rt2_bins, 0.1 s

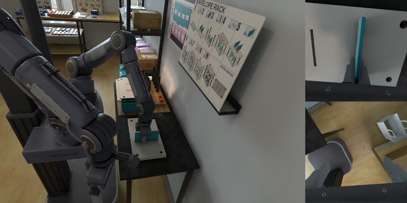R 208 -451 241, 0 0 -100, -33 -95 0, 110. L 386 -128 51, 0 0 -100, 1 -100 0, 3. Base. Camera 250 -751 772, 21 78 -59, 98 -19 9

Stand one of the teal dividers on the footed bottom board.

0 128 128 128 128 128 128 0 128 128 128 128 128 128 222 128 128 128
